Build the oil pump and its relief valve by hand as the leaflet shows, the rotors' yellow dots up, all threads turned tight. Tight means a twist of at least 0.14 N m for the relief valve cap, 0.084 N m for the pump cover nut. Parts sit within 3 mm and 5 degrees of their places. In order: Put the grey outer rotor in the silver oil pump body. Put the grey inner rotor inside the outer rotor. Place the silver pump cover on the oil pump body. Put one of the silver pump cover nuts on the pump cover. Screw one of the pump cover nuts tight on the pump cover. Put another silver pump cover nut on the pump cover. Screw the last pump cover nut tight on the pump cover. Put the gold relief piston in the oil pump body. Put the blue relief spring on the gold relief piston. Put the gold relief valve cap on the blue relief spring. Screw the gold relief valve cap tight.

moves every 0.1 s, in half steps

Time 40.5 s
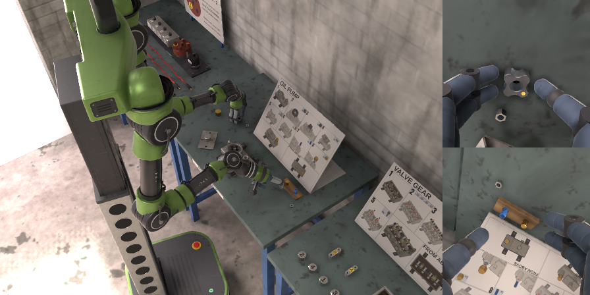C548 R519883542542588522414531541059t500462645i512538647m488538647e416831480 L488912666500600500553500585037t500528646i512473647m488473647e408833606

hold
Lt500494500i500505500m500505500
Lt500494500i500505500m500505500
Lt500494500i500505500m500505500
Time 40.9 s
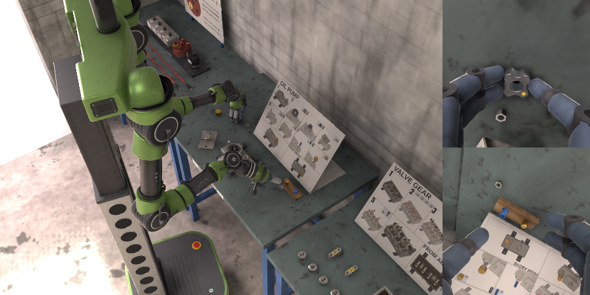C548 R519883542542588522414531541059t500462645i512538647m488538647e416831480 L488912666500600500553500585024t500521646i512479647m488479647e408833606

Lt500494500i500505500m500505500
Lt500499500i500502500m500501500
Lt500495498i500504499m500504499
Lt500490496i500508497m500508497
Lt500486494i500511496m500511496
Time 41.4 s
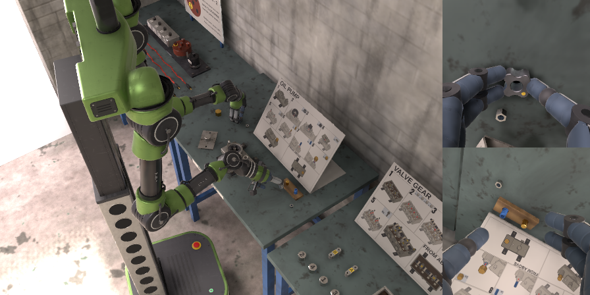C548 R519883542542588522414531541059t500462645i512538647m488538647e416831480 L488912666500600500553500585021t500519646i512481647m488481647e408833606

hold
Lt500487495i500511496m500511496
L498496499
L498484499
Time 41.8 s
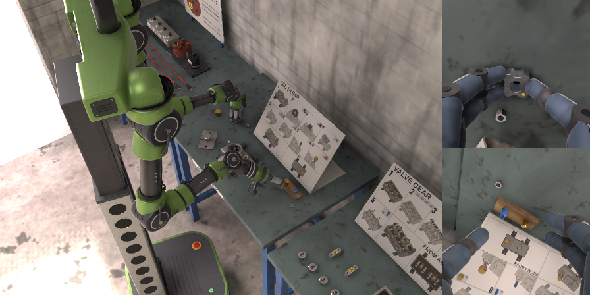C548 R519883542542588522414531541059t500462645i512538647m488538647e416831480 L488912666500600500553500585019t500518645i512481647m488481647e408833606

L498466499501500498500
L498440493505500494500
L496418485508500489500
L492400464514504478500
